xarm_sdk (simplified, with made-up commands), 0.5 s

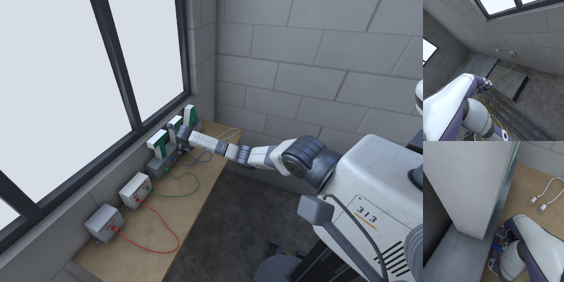R 156 -837 831, 35 -21 -91, -88 -42 -24, 0, tips 13 37 105, 19 57 108, 7 45 63, -10 43 56, -22 42 51. L 451 -12 1243, 0 0 -100, -100 0 0, 96, tips 15 12 123, 21 -106 124, 4 -106 125, -13 -107 122, -28 -104 102. Base. Camera 517 -78 1593, -47 -61 -64, -79 61 0
right.set_servo_cartesian([156.0, -836.8, 831.4, -165.1, -19.5, -69.7])
right.set_gripper_position(0)
right.move_thumb(13.3, 36.8, 105.0)
right.move_index(18.7, 56.9, 107.7)
right.move_middle(6.7, 44.8, 62.7)
right.move_ring(-10.1, 43.0, 55.9)
right.move_little(-22.2, 42.0, 50.9)
left.set_servo_cartesian([451.5, -12.5, 1243.5, 180.0, -0.1, -89.9])
left.set_gripper_position(850)
left.move_thumb(15.0, 12.0, 123.1)
left.move_index(21.1, -105.6, 124.2)
left.move_middle(4.0, -106.2, 125.3)
left.move_ring(-12.6, -106.9, 121.5)
left.move_little(-28.2, -104.4, 102.2)
base.move(0.0, 0.0, 0.0)

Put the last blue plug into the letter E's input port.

right.set_servo_cartesian([155.2, -835.8, 829.4, -165.1, -19.3, -69.5])
right.move_thumb(14.5, 39.8, 103.1)
right.move_index(19.3, 53.4, 105.8)
right.move_middle(6.7, 44.7, 62.7)
right.move_ring(-10.6, 43.6, 55.3)
right.move_little(-21.8, 42.1, 51.1)
left.set_servo_cartesian([451.3, -13.2, 1243.5, 180.0, -0.1, -89.9])
base.move(0.0, 0.1, 0.0)
